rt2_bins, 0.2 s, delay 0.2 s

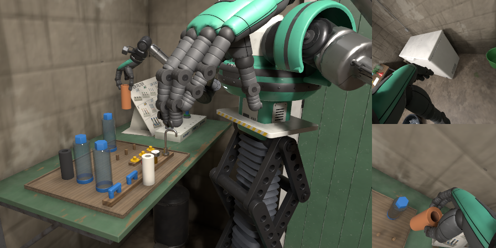R 273 -593 305, 2 0 -100, 55 -84 1, 38, tips 14 20 124, 24 72 125, 6 73 125, -10 43 56, -22 42 51. L 418 426 462, 0 0 -100, -100 0 0, 96, tips 15 12 123, 21 -106 124, 4 -106 125, -13 -107 122, -28 -104 102. Base. Camera 587 703 542, -41 -86 -30, -90 43 1

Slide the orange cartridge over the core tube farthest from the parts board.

0 95 108 127 128 128 116 195 128 128 128 128 128 128 128 128 128 128 128 128 128 128 128 128 128 128 128 128 128 0 128 128 128 128 128 128 128 128 128 128 128 128 128 128 128 128 128 128
